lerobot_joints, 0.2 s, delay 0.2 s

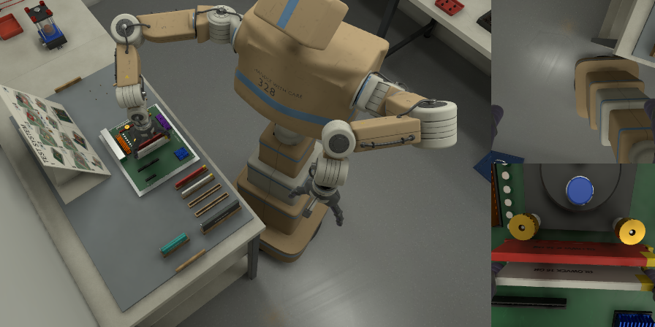R joints 95 57 -122 100 -61 -3 -27, 351 -407 62, 0 1 -100, -94 35 0, 126, tips 0 -71 146, 0 72 145. L joints 143 27 -124 104 -73 42 -111, 369 255 360, 0 0 -100, 0 -100 0, 126, tips 0 75 146, 0 -74 147. Torso joints 554. Base. Camera 811 318 1388, -39 -26 -88, -54 84 0
{"right_j1.pos": 94.6, "right_j2.pos": 56.7, "right_j3.pos": -121.9, "right_j4.pos": 100.0, "right_j5.pos": -60.9, "right_j6.pos": -2.6, "right_j7.pos": -27.5, "right_grip.pos": 100, "right_thumb_x.pos": 0.0, "right_thumb_y.pos": -71.4, "right_thumb_z.pos": 145.8, "right_index_x.pos": 0.0, "right_index_y.pos": 71.7, "right_index_z.pos": 144.8, "left_j1.pos": 143.4, "left_j2.pos": 27.4, "left_j3.pos": -124.4, "left_j4.pos": 104.4, "left_j5.pos": -73.1, "left_j6.pos": 42.4, "left_j7.pos": -111.0, "left_grip.pos": 100, "left_thumb_x.pos": 0.0, "left_thumb_y.pos": 74.6, "left_thumb_z.pos": 146.0, "left_index_x.pos": 0.0, "left_index_y.pos": -74.0, "left_index_z.pos": 146.6, "t1.pos": 553.6, "forward.pos": 0.0, "left.pos": 0.0, "turn_left.pos": 0.0}

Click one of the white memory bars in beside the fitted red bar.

{"right_j1.pos": 95.0, "right_j2.pos": 57.2, "right_j3.pos": -121.7, "right_j4.pos": 101.3, "right_j5.pos": -61.4, "right_j6.pos": -3.3, "right_j7.pos": -26.9, "right_grip.pos": 46, "right_thumb_x.pos": 0.0, "right_thumb_y.pos": -58.0, "right_thumb_z.pos": 148.3, "right_index_x.pos": 0.0, "right_index_y.pos": 49.6, "right_index_z.pos": 147.4, "left_j1.pos": 143.6, "left_j2.pos": 27.7, "left_j3.pos": -124.2, "left_j4.pos": 105.0, "left_j5.pos": -73.2, "left_j6.pos": 42.3, "left_j7.pos": -110.6, "left_grip.pos": 100, "left_thumb_x.pos": 0.0, "left_thumb_y.pos": 74.6, "left_thumb_z.pos": 146.0, "left_index_x.pos": 0.0, "left_index_y.pos": -74.0, "left_index_z.pos": 146.6, "t1.pos": 553.8, "forward.pos": 0.0, "left.pos": 0.0, "turn_left.pos": 0.0}
